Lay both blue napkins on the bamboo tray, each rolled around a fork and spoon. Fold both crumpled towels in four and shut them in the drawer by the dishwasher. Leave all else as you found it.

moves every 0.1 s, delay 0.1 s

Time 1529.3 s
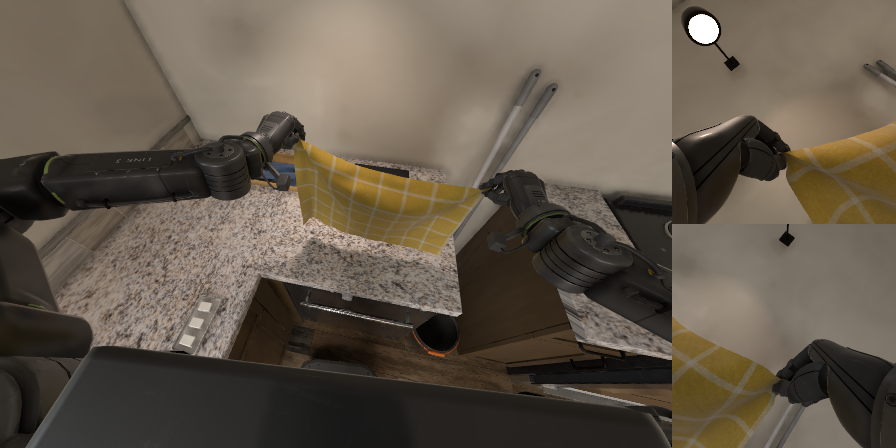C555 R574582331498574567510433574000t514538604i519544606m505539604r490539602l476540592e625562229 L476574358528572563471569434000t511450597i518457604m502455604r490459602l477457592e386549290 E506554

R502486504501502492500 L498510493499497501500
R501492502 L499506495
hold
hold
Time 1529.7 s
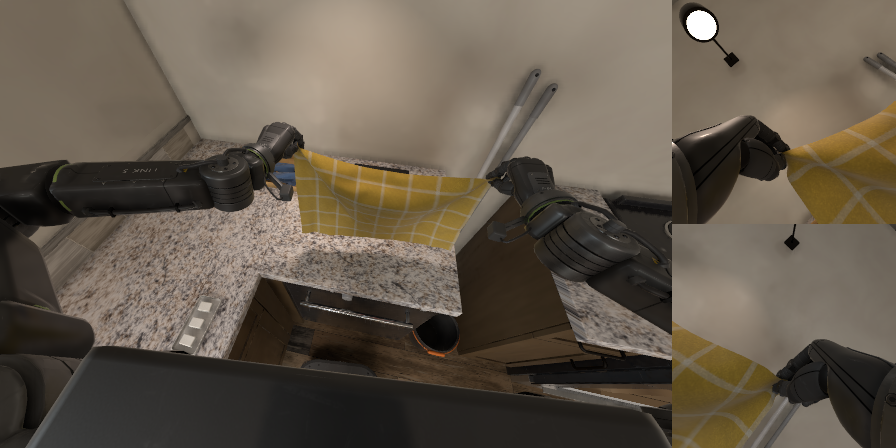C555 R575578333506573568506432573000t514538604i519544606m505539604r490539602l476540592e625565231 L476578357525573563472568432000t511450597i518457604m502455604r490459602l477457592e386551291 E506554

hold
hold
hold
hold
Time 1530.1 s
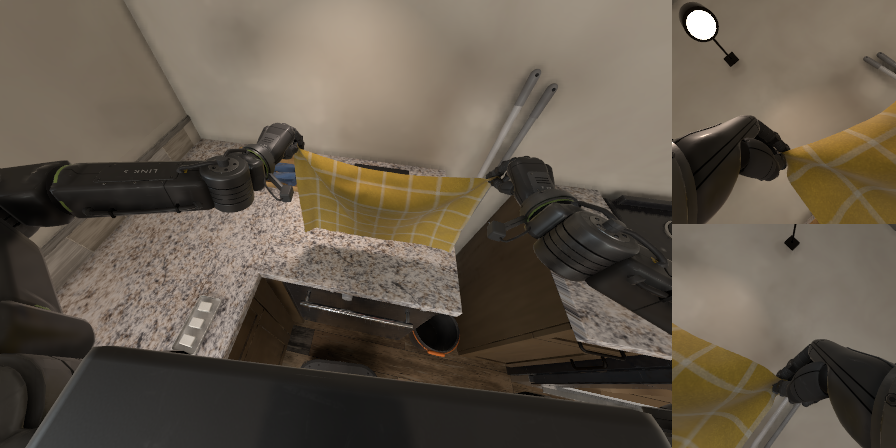C555 R575578333506573568506432573000t514538604i519544606m505539604r490539602l476540592e625566232 L475578356525573563472568432000t511450597i518457604m502455604r490459602l477457592e386551291 E506554

L500499499
hold
hold
hold
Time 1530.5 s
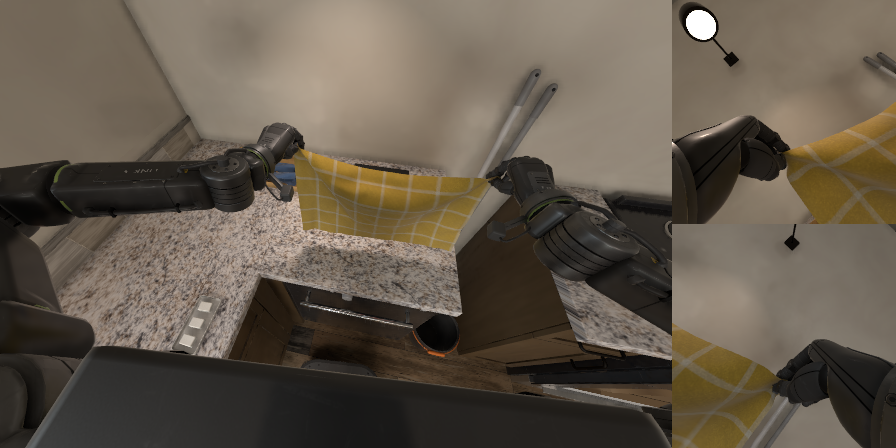C555 R575578333506573568506432573000t514538604i519544606m505539604r490539602l476540592e625566232 L476578357525573563472568432000t511450597i518457604m502455604r490459602l477457592e386551291 E506554

hold
hold
hold
hold
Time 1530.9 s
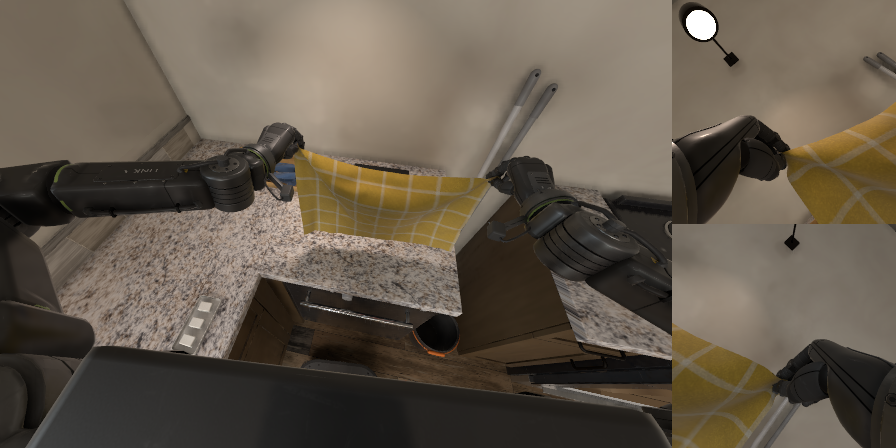C555 R575578333506573568506432573000t514538604i519544606m505539604r490539602l476540592e625566232 L476578357525573563472568432000t511450597i518457604m502455604r490459602l477457592e386551291 E506554

hold
hold
hold
hold
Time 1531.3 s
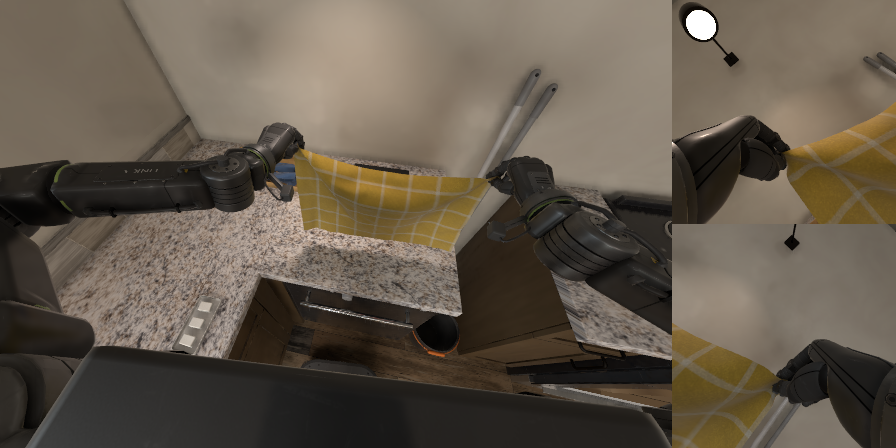C555 R575578333506573568506432573000t514538604i519544606m505539604r490539602l476540592e625566232 L476578357525573563472568432000t511450597i518457604m502455604r490459602l477457592e386551291 E506554

hold
hold
hold
hold
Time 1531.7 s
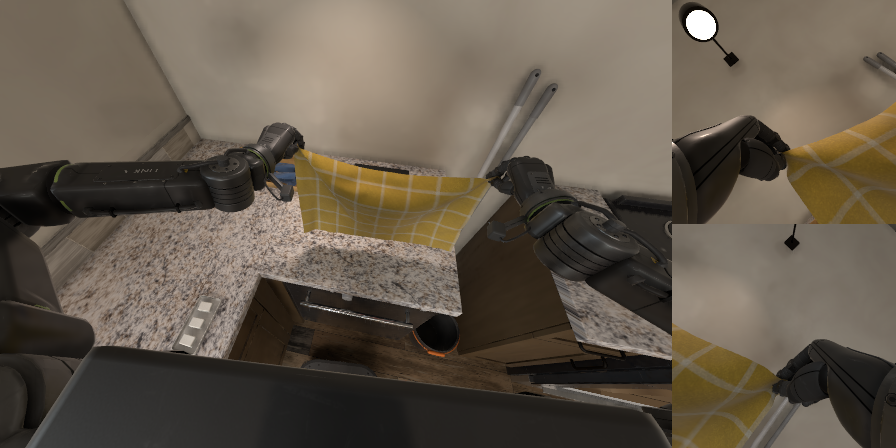C555 R575578333506573568506432573000t514538604i519544606m505539604r490539602l476540592e625566232 L476578357525573563472568432000t511450597i518457604m502455604r490459602l477457592e386551291 E506554

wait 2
B497501499
B487503498
B472506495
B458509493
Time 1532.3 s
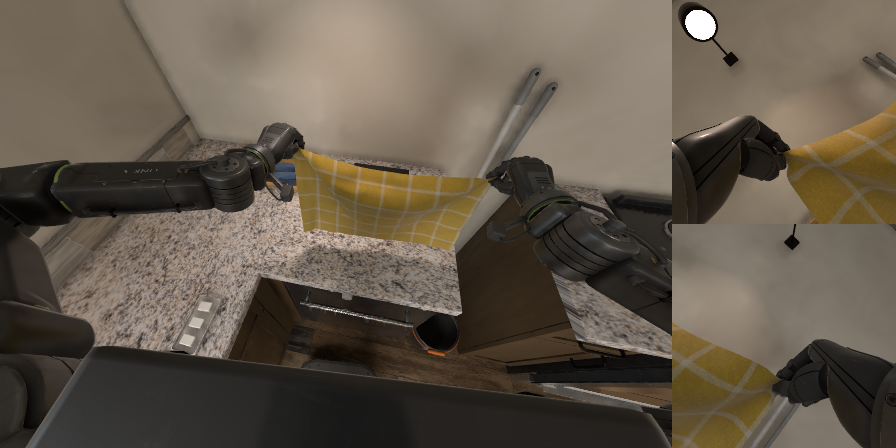C555 R575578333506574568506432573000t514538604i519544606m505539604r490539602l476540592e624566230 L476578356525574563472568432000t511450597i518457604m502455604r490459602l477457592e385551289 E506554

B448512491
B441514490
R499498496 B439515489
B441514489
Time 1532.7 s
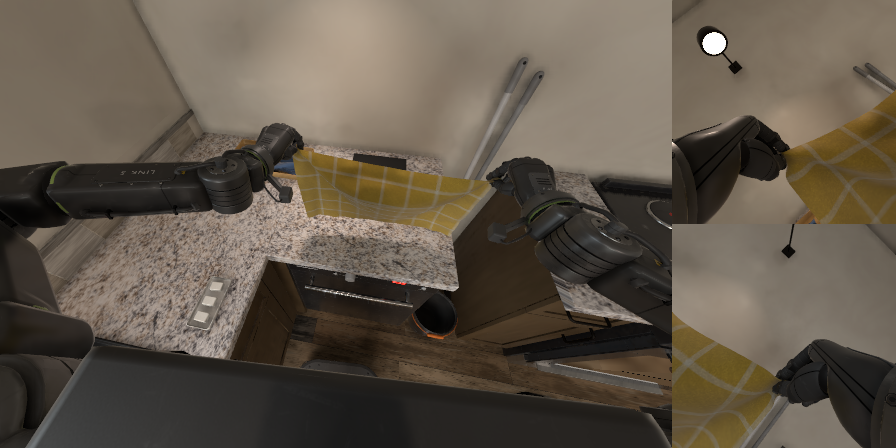C555 R575578332506573568506432573000t514538604i519544606m505539604r490539602l476540592e624565231 L475577355525573563473568432000t511450597i518457604m502455604r490459602l477457592e385551290 E506554

B447512490
B456510492
B469507495
B484504498
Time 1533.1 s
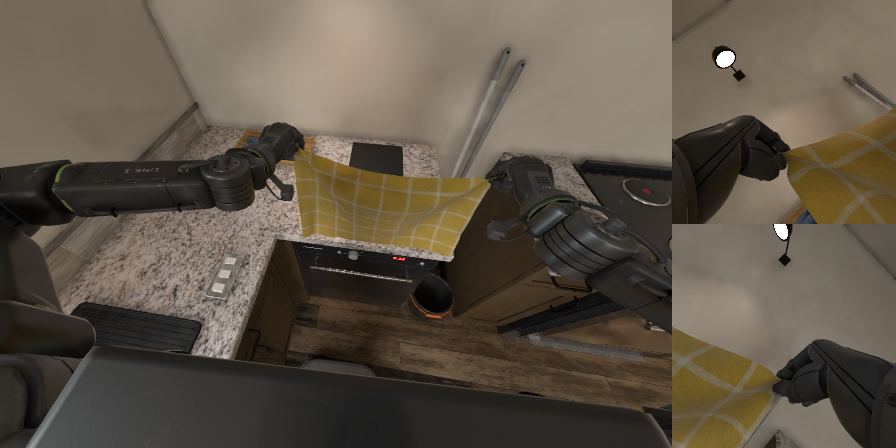C554 R576578334506573568506432573000t514538604i519544606m505539604r490539602l476540592e625566233 L476577357525573563473568432000t511450597i518457604m502455604r490459602l477457592e387551292 E506554

hold
hold
hold
hold
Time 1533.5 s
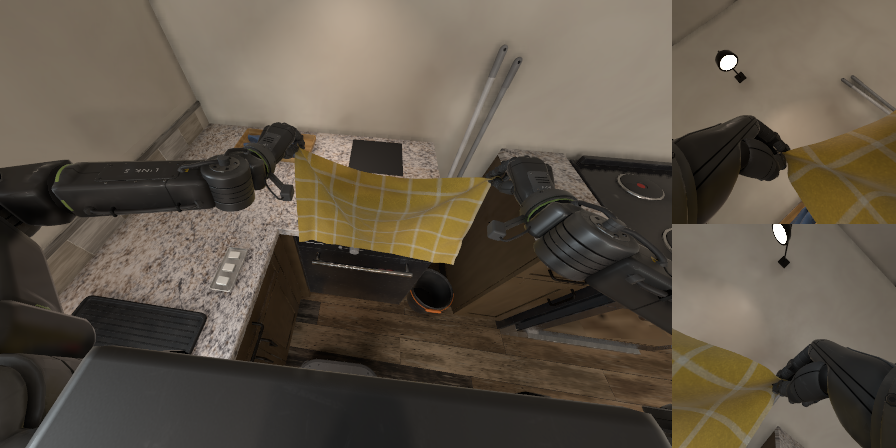C555 R576578333506573568506432573000t514538604i519544606m505539604r490539602l476540592e625566233 L476578357525573563473568432000t511450597i518457604m502455604r490459602l477457592e386551292 E506554

hold
hold
hold
hold
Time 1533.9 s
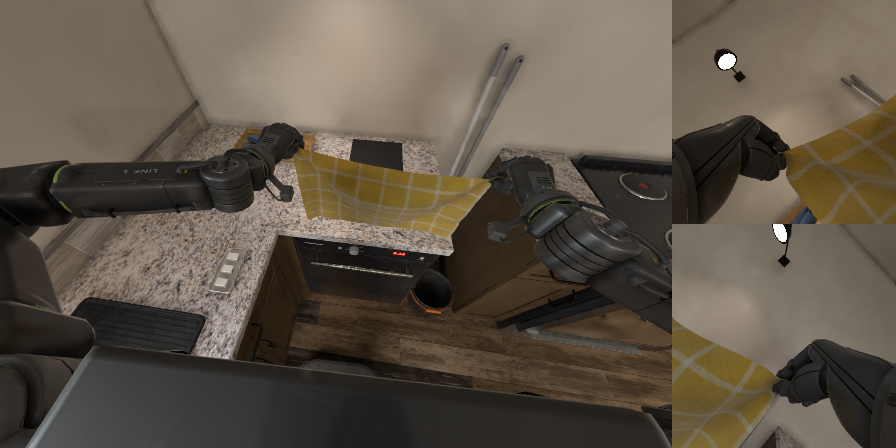C555 R575578333506573568506432573000t514538604i519544606m505539604r490539602l476540592e625565232 L476577356525573563473568432000t511450597i518457604m502455604r490459602l477457592e386551291 E506554

hold
hold
hold
hold
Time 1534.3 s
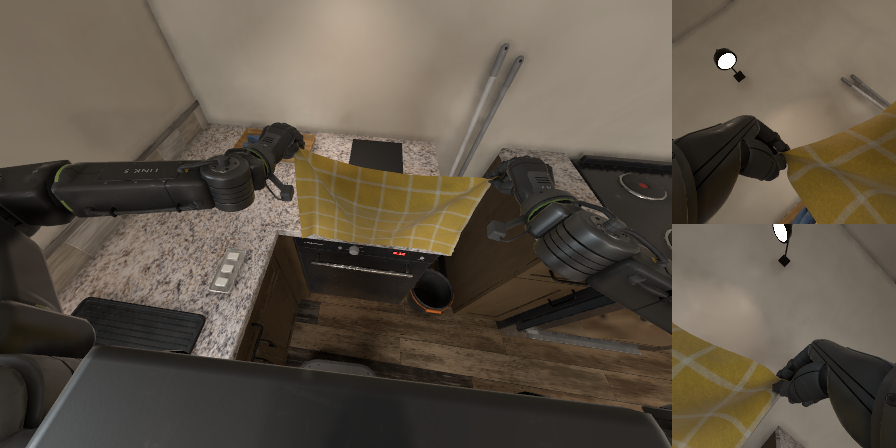C555 R575578333506573568506432573000t514538604i519544606m505539604r490539602l476540592e624566231 L476578357525573563472568432000t511450597i518457604m502455604r490459602l477457592e386551290 E506554

hold
hold
hold
hold
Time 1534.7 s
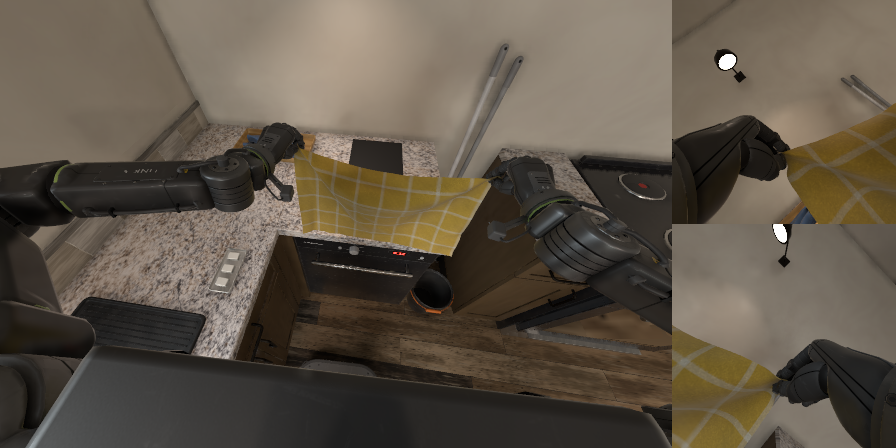C555 R575578333506573568506432573000t514538604i519544606m505539604r490539602l476540592e625566232 L476578357525573563473568432000t511450597i518457604m502455604r490459602l477457592e386551291 E506554

R500503499e500505501 L500503499e500504501
R500511498e500513500 L500511498e500512501
R500520498e500522500 L499520498e500521501
R500528498e499529500 L499528499e500528500
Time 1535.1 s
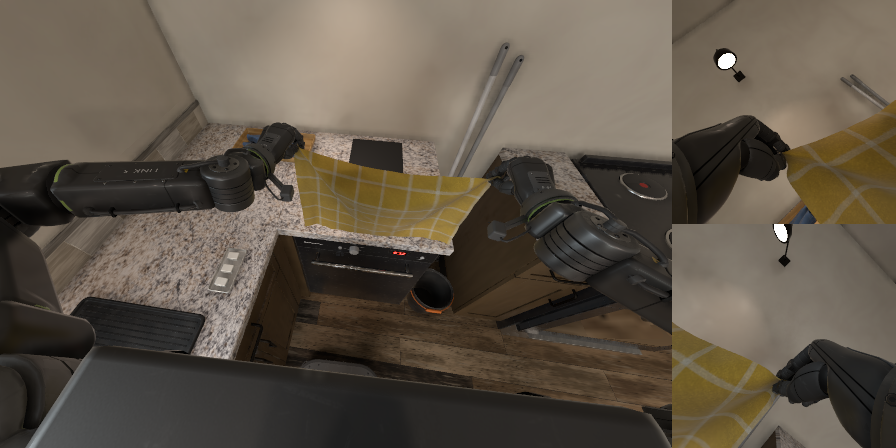C555 R575578333506573568506432573000t514538604i519544606m505539604r490539602l476540592e625566232 L476578357525573563472568432000t511450597i518457604m502455604r490459602l477457592e386551291 E506554

R500531499e499532500 L499531499e500530500
R499530499e499531500 L500530499e501530501
R499524499e500526501 L500524499e501525501
R499515498e500518501 L500515499e500517500
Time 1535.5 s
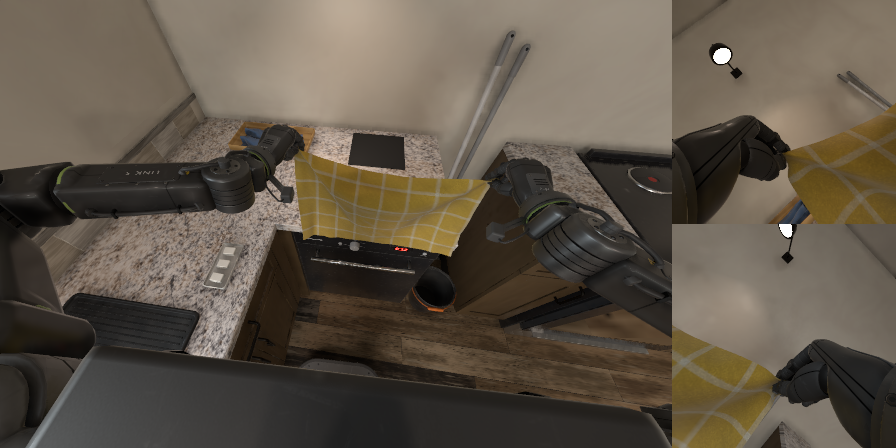C555 R575579333506573568506432573000t514538604i519544606m505539604r490539602l476540592e624567231 L476579357525573563472568432000t511450597i518457604m502455604r490459602l477457592e386552291 E506554

R500506498e501510501
hold
L499499498
hold
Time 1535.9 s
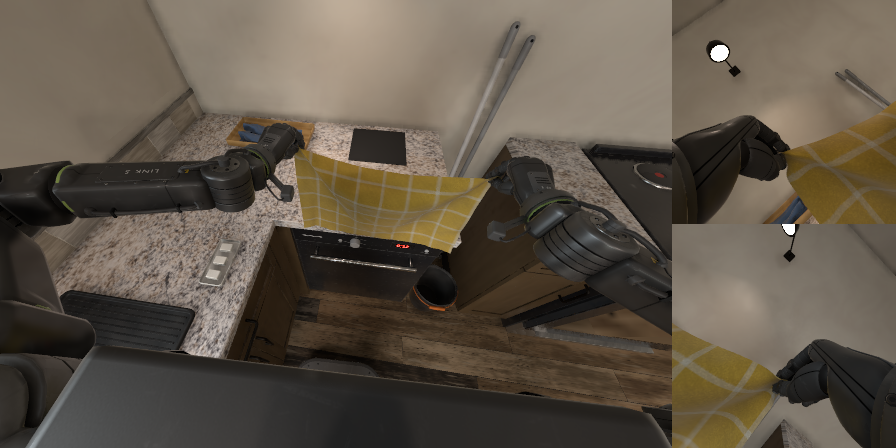C555 R575578333506573568506432573000t514538604i519544606m505539604r490539602l476540592e625566232 L476578357525573563473568432000t511450597i518457604m502455604r490459602l477457592e386551291 E506554

hold
hold
hold
hold
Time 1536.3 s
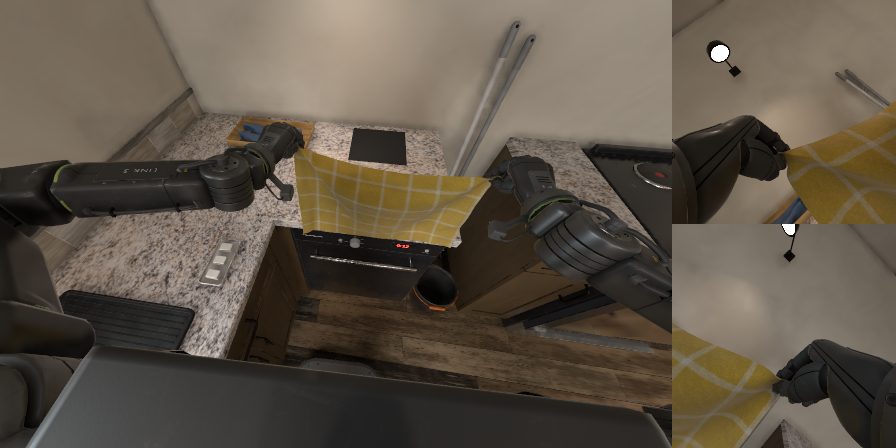C555 R575578333506573568506432573000t514538604i519544606m505539604r490539602l476540592e625566232 L476577357525573563473568432000t511450597i518457604m502455604r490459602l477457592e386551291 E506554

hold
hold
hold
hold
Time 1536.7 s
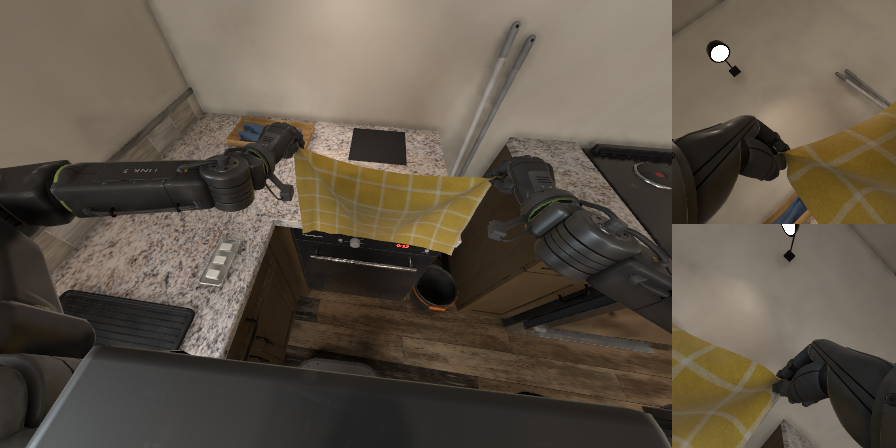C555 R575578333506573568506432573000t514538604i519544606m505539604r490539602l476540592e625566232 L476577357525573563473568432000t511450597i518457604m502455604r490459602l477457592e386551291 E506554

hold
R499504501499499500500 L498504499499499500500
R499509503497499500500 L497510498497498501500
R498517507494497500500 L496517498494497502500
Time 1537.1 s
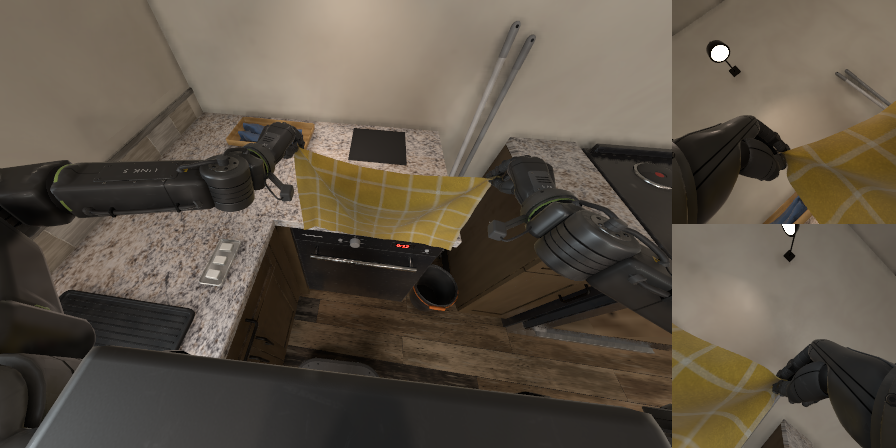C555 R575578333506573568506432573000t514538604i519544606m505539604r490539602l476540592e625566232 L476578357525573563473568432000t511450597i518457604m502455604r490459602l477457592e386551291 E506554

R497522510492496500500 L495523498492497503500
R496526512491496501500 L494526498491496503500e504503504
R496527512491496501500 L493528498491496503500e502502503
R496525511491496501500 L494525497492496503500e503501504
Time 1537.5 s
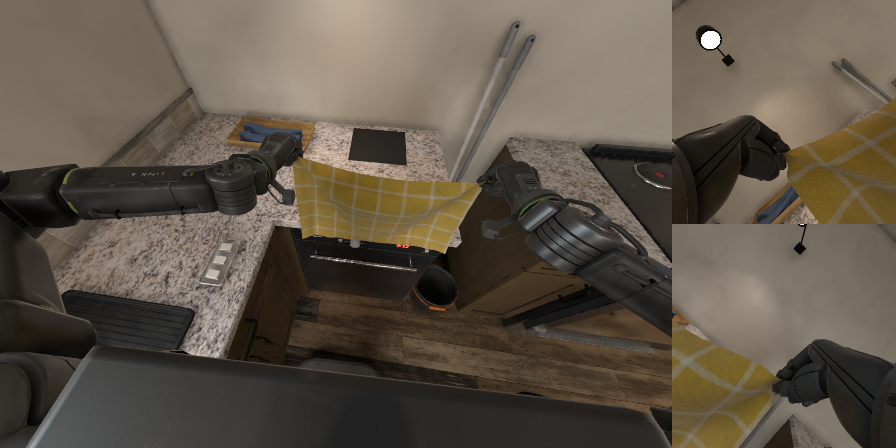C555 R575585336503579562503438578000t514539604i519544606m505539604r490539602l476540592e623571234 L474585356521579558473562426000t511450597i518457604m502455604r490459602l477457592e386552291 E506554

R497522509492496500500 L494523497493496503500
R497517507494497500500 L495518497494497502500
R498513505496498500500 L496513498496498501500
L498507499497499501500
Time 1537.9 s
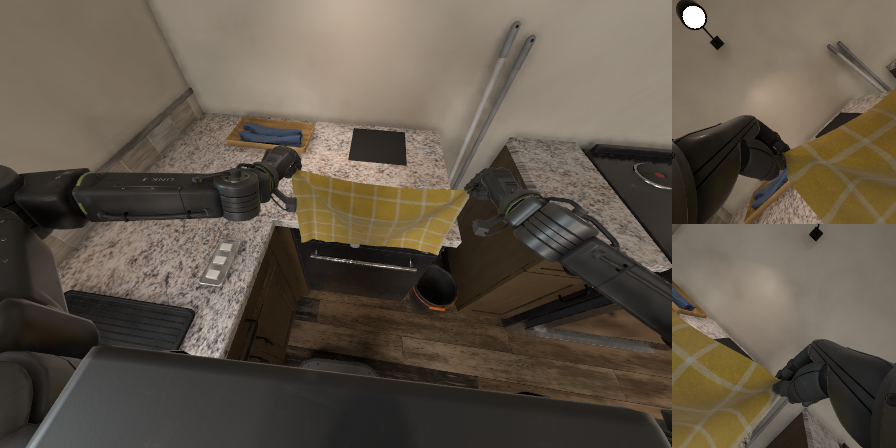C555 R574593340500584554500446584000t514539604i519544606m505539604r490539602l476540592e621576238 L472593355516584552475554420000t511450597i518457604m502455604r490459602l477457592e387554292 E506554

hold
hold
hold
hold
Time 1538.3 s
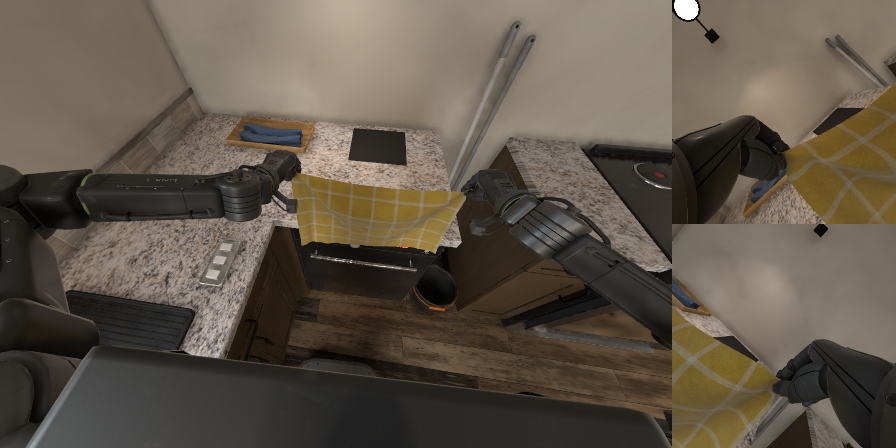C555 R573595341499585553500447585000t514539604i519544606m505539604r490539602l476540592e621577239 L472595355515586550475552418000t511450597i518457604m502455604r490459602l477457592e388554293 E506554

hold
hold
hold
hold
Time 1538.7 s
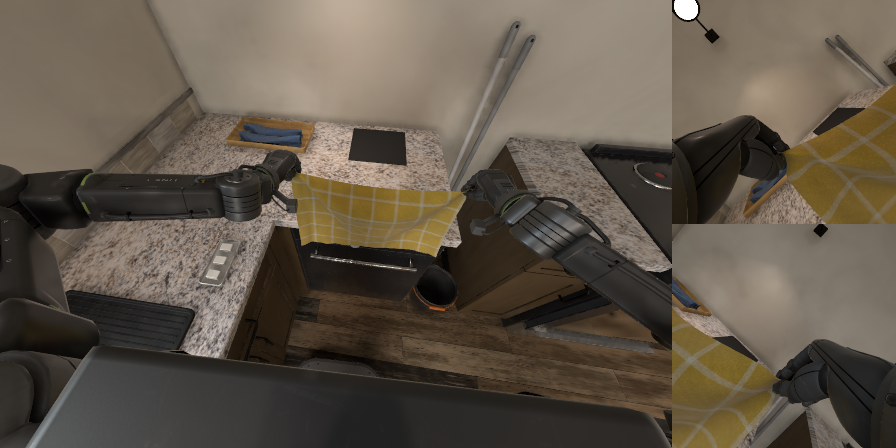C555 R573595341499585553500447585000t514539604i519544606m505539604r490539602l476540592e621577239 L472595355515586550475552418000t511450597i518457604m502455604r490459602l477457592e388554293 E506554

hold
hold
hold
hold
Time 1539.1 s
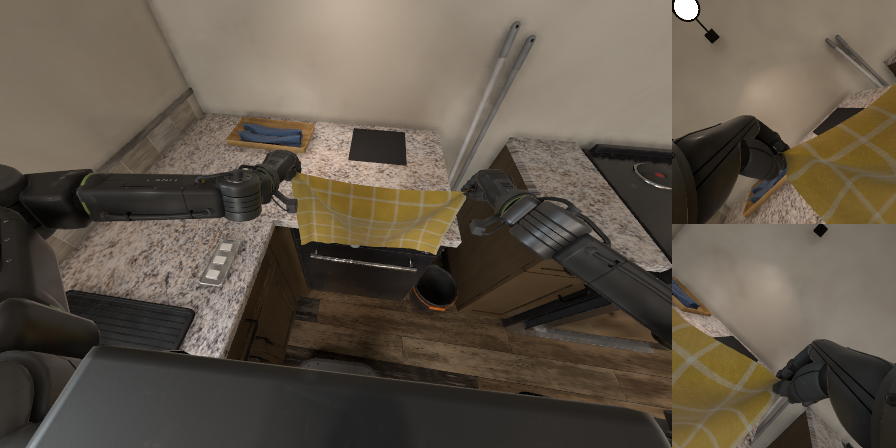C555 R573595341499585553500447585000t514539604i519544606m505539604r490539602l476540592e621577239 L472595355515586550475552418000t511450597i518457604m502455604r490459602l477457592e388554293 E506554

hold
hold
hold
hold
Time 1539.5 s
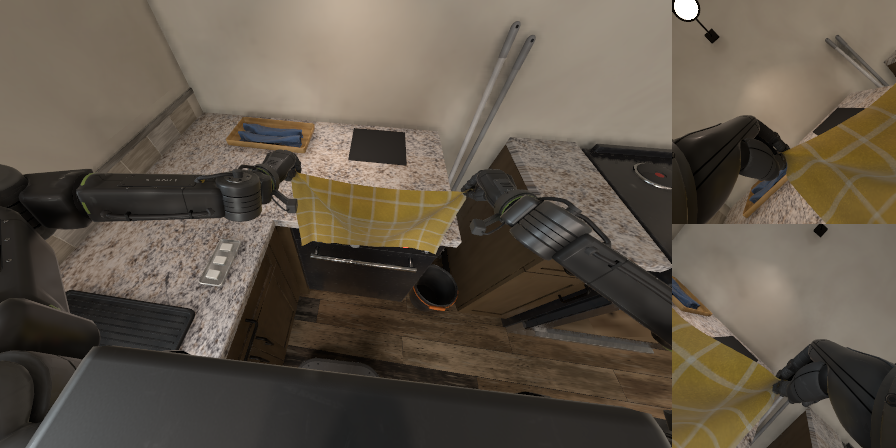C555 R573595341499585553500447585000t514539604i519544606m505539604r490539602l476540592e621577239 L472595355515586550475552418000t511450597i518457604m502455604r490459602l477457592e388554293 E506554

hold
hold
hold
hold
R501500504499500500500 L500500503
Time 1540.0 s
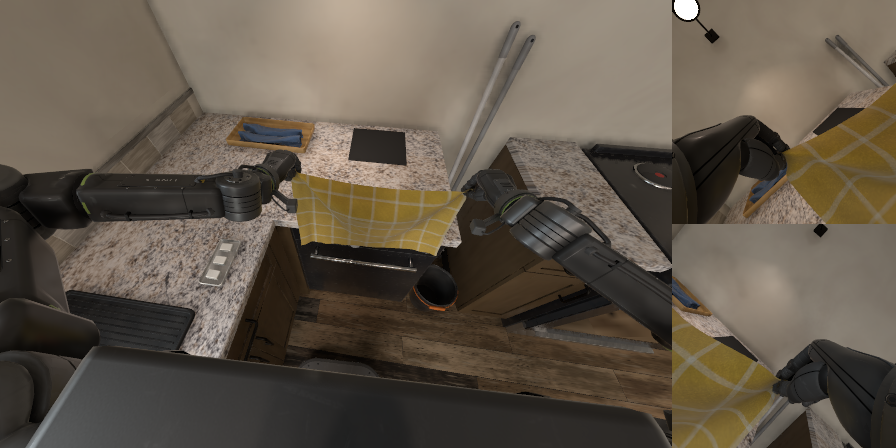C555 R573595341499585553500447585000t514539604i519544606m505539604r490539602l476540592e621577239 L472595355515586550475552418000t511450597i518457604m502455604r490459602l477457592e388554293 E506554

R501500510 L501500509
R503501518 L502501518
R503502524498500500500 L503501525499499500500
R504503528 L504502528
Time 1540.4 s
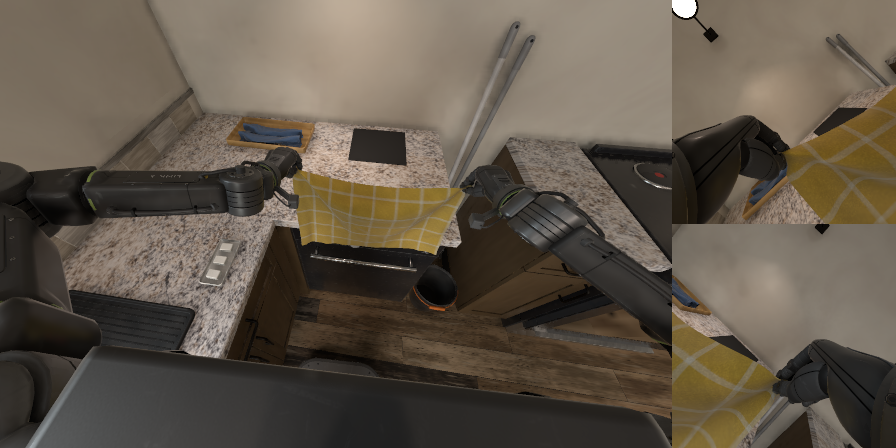C555 R574596345499586552500448586000t514539604i519544606m505539604r490539602l476540592e620579241 L472596359515586550475552418000t511450597i518457604m502455604r490459602l477457592e389554294 E506554

R504504529498499500500 L504503529498499500500e514496514
R504504529 L504504528
R503505528498500500500 L504505528499500501500
R503505528 L503505527499500501500
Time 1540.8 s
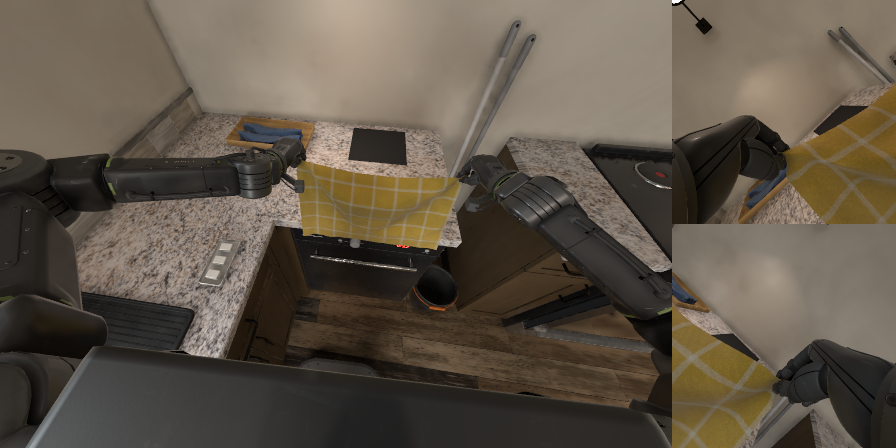C555 R575597355499587550499450587000t514539604i519544606m505539604r490539602l476540592e617583248 L474597369515587548476550417000t511450597i518457604m502455604r490459602l477457592e393553298 E506554

R503506527498500499500 L504506527
R504506527 L503507527499500500500
R504507527499500499500 L503507527499499500500
R504509526499500500500 L504508527498500500500e520500514
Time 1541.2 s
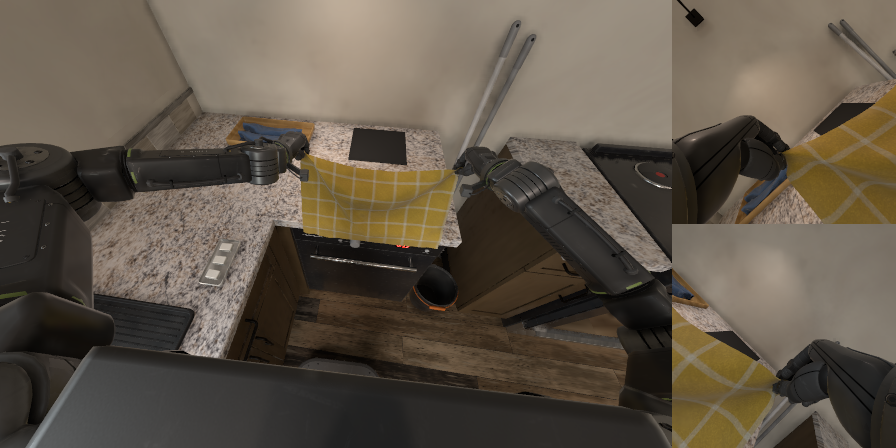C555 R577599364499588548499452588000t514539604i519544606m505539604r490539602l476540592e613585256 L475599379514588546475548416000t511450597i518457604m502455604r490459602l477457592e398553302 E506554

R503510526498500500500 L504509526
R504511526 L503511526499500501500
R503513525498500500500 L503513525499500501500
R503514525 L503514525
